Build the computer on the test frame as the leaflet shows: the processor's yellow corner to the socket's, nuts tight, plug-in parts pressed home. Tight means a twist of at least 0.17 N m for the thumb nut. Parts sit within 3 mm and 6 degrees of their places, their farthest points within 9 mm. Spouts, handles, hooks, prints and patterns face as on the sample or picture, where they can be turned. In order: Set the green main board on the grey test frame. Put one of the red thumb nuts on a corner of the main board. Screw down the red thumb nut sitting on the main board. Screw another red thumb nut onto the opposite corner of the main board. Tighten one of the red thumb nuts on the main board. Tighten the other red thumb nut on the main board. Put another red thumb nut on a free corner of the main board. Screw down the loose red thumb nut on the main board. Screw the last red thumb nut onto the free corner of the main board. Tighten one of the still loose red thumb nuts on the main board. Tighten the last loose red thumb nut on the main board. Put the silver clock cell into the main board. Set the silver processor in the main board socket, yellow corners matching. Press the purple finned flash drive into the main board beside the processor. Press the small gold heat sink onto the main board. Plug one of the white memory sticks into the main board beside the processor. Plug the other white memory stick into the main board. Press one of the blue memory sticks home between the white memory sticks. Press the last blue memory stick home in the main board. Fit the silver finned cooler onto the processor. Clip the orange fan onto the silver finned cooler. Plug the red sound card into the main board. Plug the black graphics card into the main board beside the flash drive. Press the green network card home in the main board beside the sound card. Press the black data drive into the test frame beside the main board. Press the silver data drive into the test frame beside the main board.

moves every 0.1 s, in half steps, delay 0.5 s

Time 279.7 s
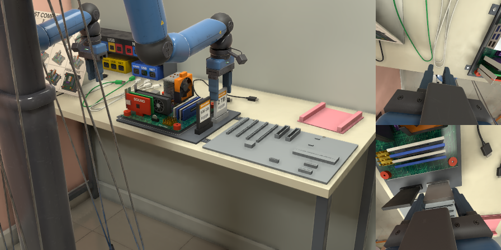C524 R524641623500600501557499582069e478580558 L416638662500600500582500442026e373581595

R500500500
R500500500497500501500
R500500500497500501511
hold
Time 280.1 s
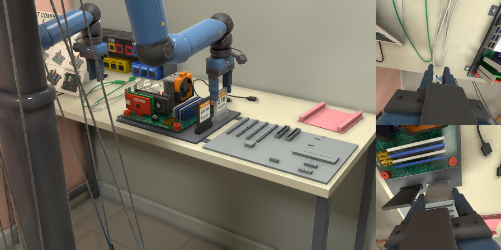C524 R524641623500600501557499582069e478581558 L416637662500600500582500442026e373581595

hold
hold
hold
R500500500500500500500
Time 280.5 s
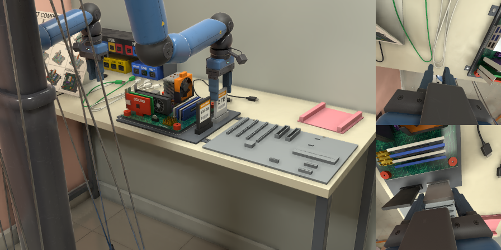C524 R524641623500600501557499582069e478581558 L416637662500600500582500442026e373581595

R498492499
R498476499
R500456500
R500438500
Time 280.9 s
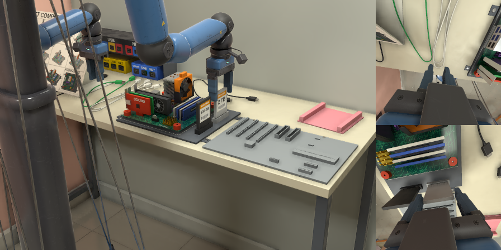C524 R524641623500600500557500582080e478580558 L416638662500600500582500442026e373581595

R500430500
R500432500
R500444500
R500462500
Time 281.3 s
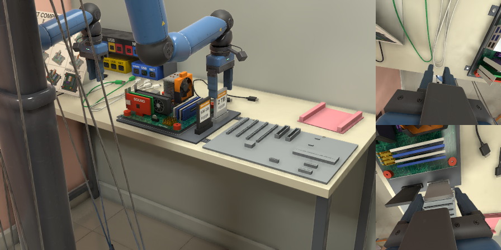C524 R524635623500600500557500582080e478580558 L416638662500600500582500442026e373581595

R500480500
hold
R500498500
hold
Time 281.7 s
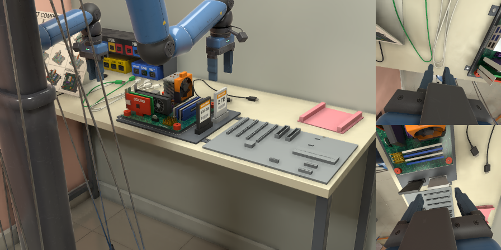C524 R524620623500600500557500582080e479580560 L416638662500600500582500442026e373581595

hold
hold
hold
hold
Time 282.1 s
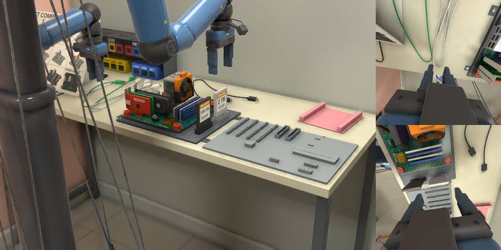C524 R524618623500600500557500582080e479580560 L416638662500600500582500442026e373581595

hold
hold
hold
hold
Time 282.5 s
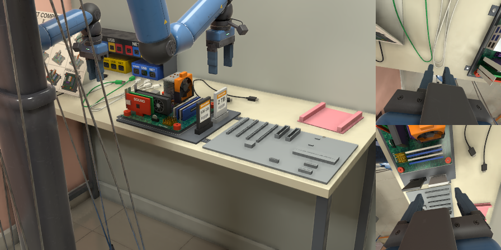C524 R524618623500600500557500582080e479580560 L416638662500600500582500442026e373581595

hold
hold
hold
hold
